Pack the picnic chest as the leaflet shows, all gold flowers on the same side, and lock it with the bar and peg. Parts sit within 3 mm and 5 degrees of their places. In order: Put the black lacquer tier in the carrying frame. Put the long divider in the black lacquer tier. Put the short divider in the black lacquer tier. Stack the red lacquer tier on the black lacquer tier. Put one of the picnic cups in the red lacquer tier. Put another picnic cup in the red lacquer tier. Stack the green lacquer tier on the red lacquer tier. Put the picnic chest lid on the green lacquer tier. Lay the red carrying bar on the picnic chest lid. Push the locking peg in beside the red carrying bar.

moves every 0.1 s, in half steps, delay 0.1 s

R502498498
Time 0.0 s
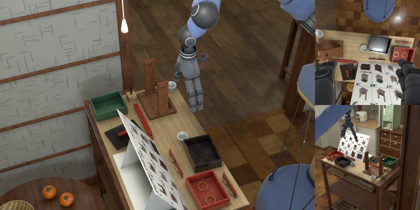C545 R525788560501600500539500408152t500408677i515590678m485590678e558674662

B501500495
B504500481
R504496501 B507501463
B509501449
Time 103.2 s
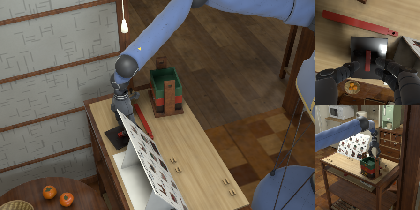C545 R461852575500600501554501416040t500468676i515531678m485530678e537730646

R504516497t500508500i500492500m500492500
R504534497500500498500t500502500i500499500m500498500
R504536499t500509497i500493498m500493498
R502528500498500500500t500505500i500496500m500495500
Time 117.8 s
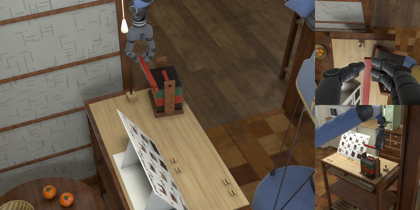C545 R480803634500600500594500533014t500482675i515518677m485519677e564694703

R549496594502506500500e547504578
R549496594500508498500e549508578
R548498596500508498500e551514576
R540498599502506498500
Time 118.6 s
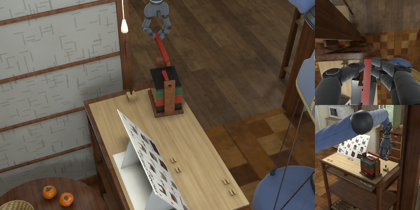C545 R496803678500600500597500524014t500482675i515518677m485519677e587699738

R477498596502504500500e508512517
R479506580502504500500
R484520563
R491542538
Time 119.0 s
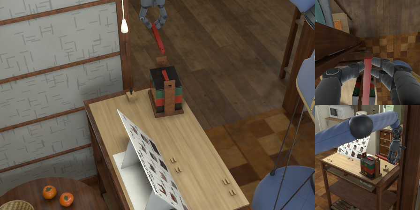C545 R491805701501600499598499521014t500482675i515518677m485519677e591703743

R496556513
R500554498
R503538492
R505518493500502502500
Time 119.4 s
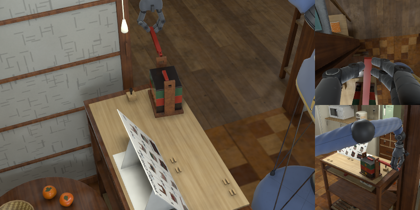C545 R490815705501600500598499521014t500482675i515518677m485519677e589707744

hold
R504496497
hold
hold
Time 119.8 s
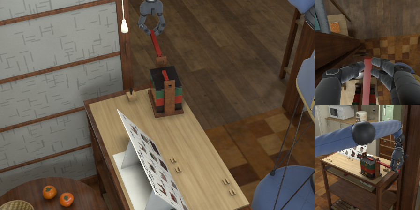C545 R490818704500600500598500521014t500482675i515518677m485519677e589709745

hold
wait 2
R503494495
hold
R502496498
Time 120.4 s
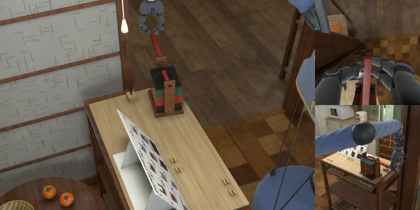C545 R490818704500600500598500521014t500482675i515518677m485519677e589709745

hold
R502498498499500496500
R501498494499500490500
R499498492497500490500
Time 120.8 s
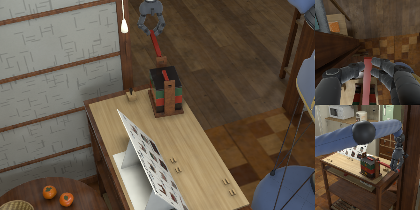C545 R490818704503600500598497520014t500482675i515518677m485519677e588708744

R499496492
R505496491500500498500
R506494487
R506494483
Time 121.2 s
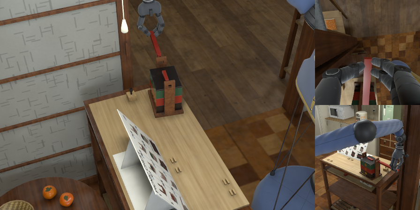C545 R490818702506600499598494521014t500482675i515518677m485519677e585708741

R505496481
R506498483
R506496485
R505496489
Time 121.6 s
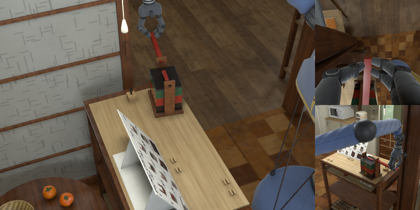C545 R491818699506600499598494521014t500482675i515518677m485519677e584708741

hold
hold
hold
R505496491
R506496483500502500500
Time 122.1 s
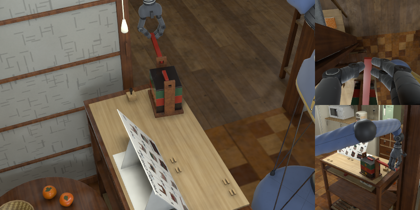C545 R491818698506600499598494521014t500482675i515518677m485519677e584708740

R507496479
R507496479t500519492i500483493
R507496479
R507496477
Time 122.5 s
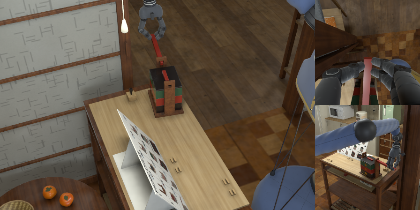C545 R492818694506600499598494520014t500482675i515518677m485519677e584708740

R507496475
R508496473
R508496469
R509496464
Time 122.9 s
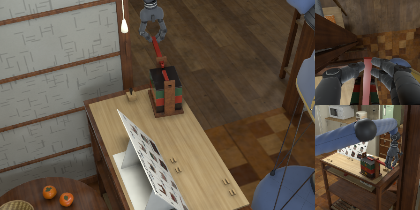C545 R493818689506600499598494520014t500482675i515518677m485519677e583708739

R511496460
R512496454
R513496450
R513496450e485496482
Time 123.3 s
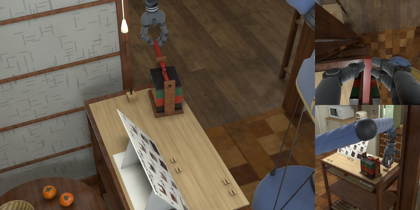C545 R494818681506600499598494520014t500482675i515518677m485519677e581707737

R513496448
R513496446
R512496454
R511496460
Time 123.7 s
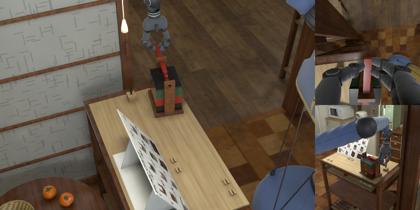C545 R497818670506600499598494520014t500482675i515518677m485519677e578706733

R510496468
R509496475
R505496481
R504496485
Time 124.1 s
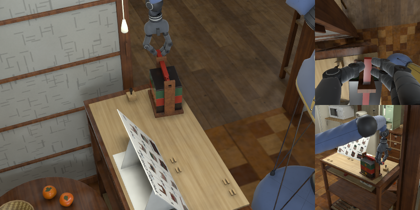C545 R498818662506600499598494520014t500482675i515518677m485519677e576706730

hold
hold
hold
R503498495
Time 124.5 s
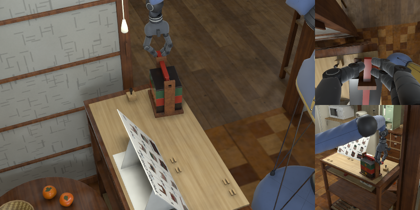C545 R499818661506600499598494520014t500482675i515518677m485519677e575706730

R505498491498500498500
R505498489
R504496487
R504496487
